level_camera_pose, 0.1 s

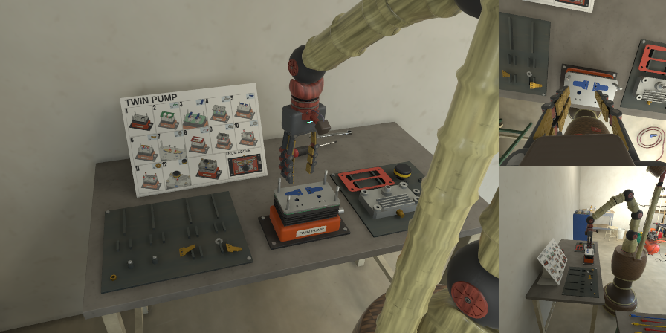R 127 587 801, 1 100 0, 89 -1 45, 55. Base. Camera 1582, 0 59 81, 100 0 0
R532647450501600500589499545055 B500500500

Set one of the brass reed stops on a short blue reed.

R519648446500600500578500562037
